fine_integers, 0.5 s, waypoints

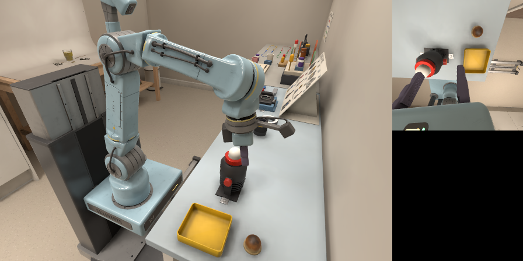R 502 -43 209, 19 2 -98, 26 -97 3, 69. Camera 567 -452 538, -36 77 -53, 90 43 0
50194,-4286,20923,30965,4138,2994,6874

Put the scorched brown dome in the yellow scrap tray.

55797,-13799,16923,30726,2756,6673,6873
